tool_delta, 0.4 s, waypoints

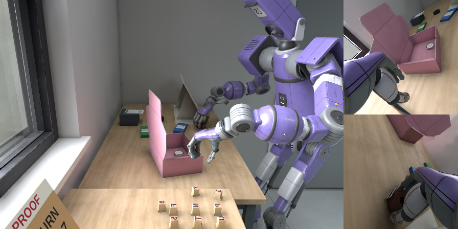R 194 549 1500, -15 98 14, -69 0 -72, 53, tips 15 12 125, 21 80 126, 4 80 126, -13 78 122. L 119 427 835, -12 99 9, 77 15 -62, 32, tips 15 -23 125, 21 -70 126, 4 -70 125, -12 -71 122. Base. Camera 569, 1 31 95, 100 -2 0

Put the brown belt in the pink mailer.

R500500500500500499484t501514498i500492499m500497499r500498500 Lt500500499i500500500m500500500 B500500500
